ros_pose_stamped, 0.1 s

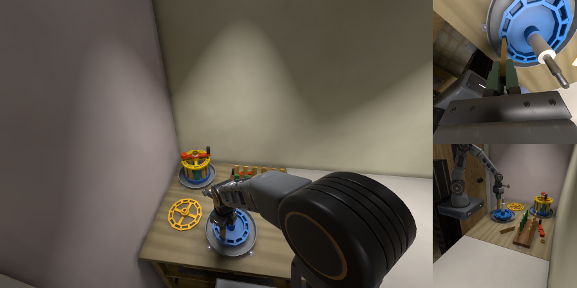R 336 190 167, 0 1 -100, 87 -49 0, 8. Base. Camera 27 177 769, 80 10 -59, 12 -99 0
pose: {position: {x: 0.3361, y: 0.1897, z: 0.1674}, orientation: {x: -0.864, y: -0.504, z: -0.001, w: 0.002}}
gripper: {position: 0.0080}
base: {forward: 0.0000, left: 0.0000, turn_left: 0.000}

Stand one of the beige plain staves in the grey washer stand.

pose: {position: {x: 0.3361, y: 0.1899, z: 0.1586}, orientation: {x: -0.864, y: -0.504, z: 0.000, w: -0.002}}
gripper: {position: 0.0002}
